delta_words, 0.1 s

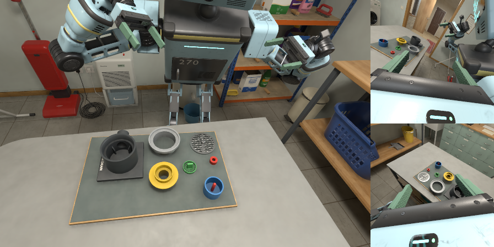R -89 269 573, 60 50 -63, -53 -33 -78, 110. L 359 311 652, -94 7 -32, -33 -26 91, 110. Base. Camera 590, 6 73 68, 100 -8 0

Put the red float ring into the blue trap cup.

L tipaway 0 B520529500
